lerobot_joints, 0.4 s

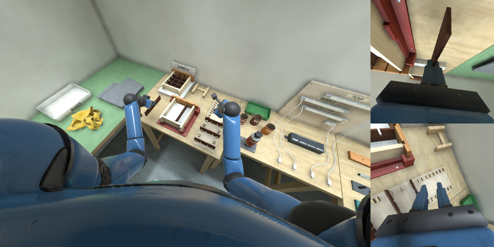R joints -13 13 112 0 -85 130, 610 -95 159, 63 14 -77, 71 -50 49, 25. L joints 23 16 94 25 -79 -38, 630 350 89, 61 -18 -77, 29 96 0, 4. Torso joints 728. Base. Camera 97 13 771, 51 10 -85, 19 -98 0
{"right_j1.pos": -12.9, "right_j2.pos": 13.1, "right_j3.pos": 111.7, "right_j4.pos": -0.4, "right_j5.pos": -84.9, "right_j6.pos": 130.3, "right_grip.pos": 27, "left_j1.pos": 23.0, "left_j2.pos": 16.3, "left_j3.pos": 93.8, "left_j4.pos": 24.6, "left_j5.pos": -78.6, "left_j6.pos": -38.2, "left_grip.pos": 4, "t1.pos": 728.1, "forward.pos": 0.0, "left.pos": 0.0, "turn_left.pos": 0.0}

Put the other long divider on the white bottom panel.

{"right_j1.pos": -12.9, "right_j2.pos": 13.1, "right_j3.pos": 111.7, "right_j4.pos": -0.4, "right_j5.pos": -84.9, "right_j6.pos": 130.3, "right_grip.pos": 27, "left_j1.pos": 12.8, "left_j2.pos": 15.1, "left_j3.pos": 107.9, "left_j4.pos": 18.7, "left_j5.pos": -87.2, "left_j6.pos": -24.5, "left_grip.pos": 0, "t1.pos": 728.1, "forward.pos": 0.0, "left.pos": 0.0, "turn_left.pos": 0.0}
